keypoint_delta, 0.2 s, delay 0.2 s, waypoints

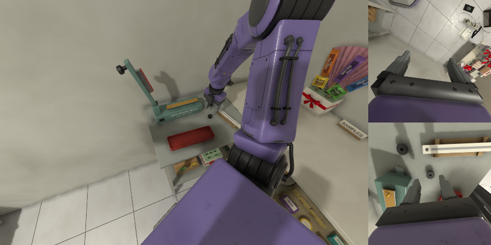R 146 516 493, 0 100 1, 71 1 -70, 48. L -573 281 -69, 0 100 0, -71 0 -71, 94. Head -45 52. Camera 582, 0 79 61, 100 0 0

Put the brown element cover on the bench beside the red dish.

R365449536521499512482499484 L500500500499500500499500499 E501500
